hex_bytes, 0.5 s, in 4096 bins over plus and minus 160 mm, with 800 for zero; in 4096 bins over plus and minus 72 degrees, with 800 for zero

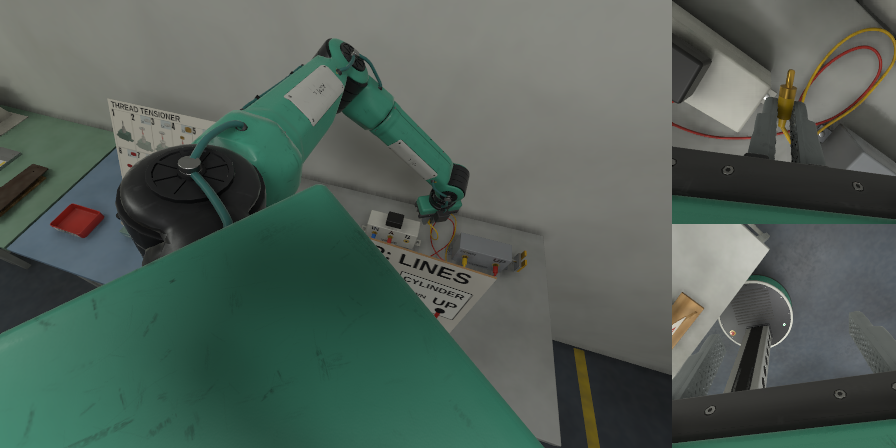R 530 252 -97, 0 100 0, 54 0 -84, 110. L 281 736 514, 1 99 17, 99 -4 15, 12. Base. Head 57 56. Camera 846, 0 83 56, 100 0 0

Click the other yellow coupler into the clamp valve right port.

7FA80F8018008008000003835428B67C97DDA50FF9800800800800800
